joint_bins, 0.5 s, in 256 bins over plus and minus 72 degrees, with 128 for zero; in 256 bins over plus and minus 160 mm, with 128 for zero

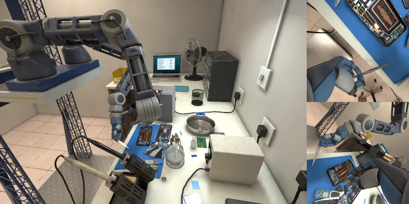R joints -16 84 -38 85 -96 -83 3, 646 -100 103, 1 14 -99, -38 92 12, 0, tips 17 34 103, 21 47 105, 5 44 105, -9 32 50. L joints 33 110 42 115 24 -30 40, 484 -117 24, 15 -94 -32, 10 -30 95, 0, tips 15 -31 90, 17 -43 92, 6 -37 58, -8 -34 51. Torso joints 723. Camera 813 -630 516, -21 87 -45, 98 20 -6

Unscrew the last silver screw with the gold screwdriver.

131 114 147 174 203 152 140 0 128 128 128 128 128 128 128 128 128 128 128 128 128 128 128 128 128 128 128 0 128 128 128 128 128 128 128 128 128 128 128 128 128
